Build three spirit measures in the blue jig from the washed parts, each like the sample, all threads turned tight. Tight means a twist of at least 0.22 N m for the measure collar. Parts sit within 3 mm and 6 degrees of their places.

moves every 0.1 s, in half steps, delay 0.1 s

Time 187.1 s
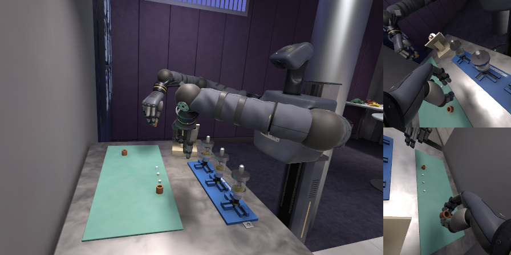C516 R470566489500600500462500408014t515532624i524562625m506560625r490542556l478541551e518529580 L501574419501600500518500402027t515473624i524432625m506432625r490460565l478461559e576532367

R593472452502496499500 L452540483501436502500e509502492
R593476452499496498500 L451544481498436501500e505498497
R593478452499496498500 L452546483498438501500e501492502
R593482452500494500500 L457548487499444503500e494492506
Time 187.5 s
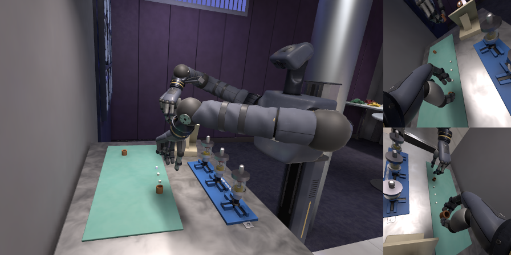C516 R488561480500600500464500407014t515532624i524562625m506560625r490542556l478541551e518524579 L492582415501600501558500418031t515476624i524430625m506430625r490460566l478461560e577532366

R593488452 L463546490499454503500e492488510
R595496451499496498500 L477538493499470503500e491494508
R591502453499496498500 L489528497498484501500
R581512460500496500500 L497518499500492500500
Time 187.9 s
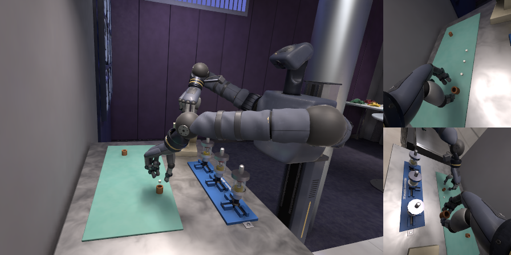C516 R509558470500600500467500406014t515532624i524562625m506560625r490542556l478541551e518517573 L484592412500600501582501443031t515476624i524430625m506430625r490460566l478461560e575530368

R567522468500496500500
R541526479
R518524491
R506514499
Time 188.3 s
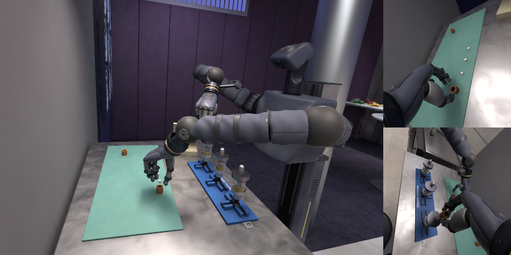C516 R524563462500600500469500405014t515532624i524562625m506560625r490542556l478541551e516514565 L483594412500600501584501446031t515476624i524430625m506430625r490460566l478461560e575531368

hold
hold
hold
hold
hold
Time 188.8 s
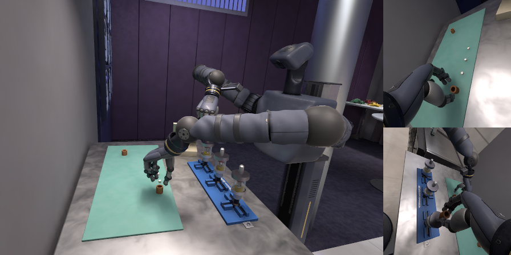C516 R524564462500600500470500405014t515532624i524562625m506560625r490542556l478541551e515514565 L483594412500600501584501446031t515476624i524430625m506430625r490460566l478461560e575530368

hold
R499504503
R499510506
R499512506
R499510503
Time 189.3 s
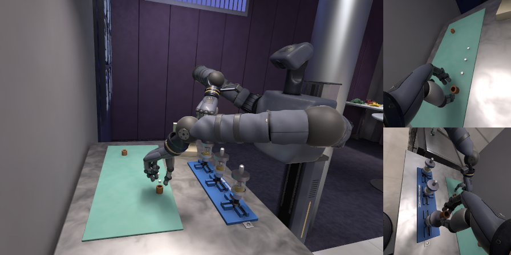C516 R524566463500600500469500405014t515532624i524562625m506560625r490542556l478541551e515515565 L483594412500600501584501446031t515476624i524430625m506430625r490460566l478461560e575530368

R501510502
R502508499
R502504499
hold
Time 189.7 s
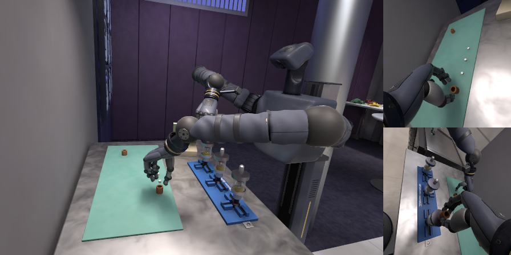C516 R524568463500600500470500405014t515532624i524562625m506560625r490542556l478541551e515516565 L483594412500600501584501446031t515476624i524430625m506430625r490460566l478461560e575530368

hold
R500512500 L500518500
R500522500t500510497i499494498m500495498r500501500e499502498 L500534500t500495500i500504500m500504500
R500524500t500503499i500498499m500498499 L500536500t500494500i500505500m500505500
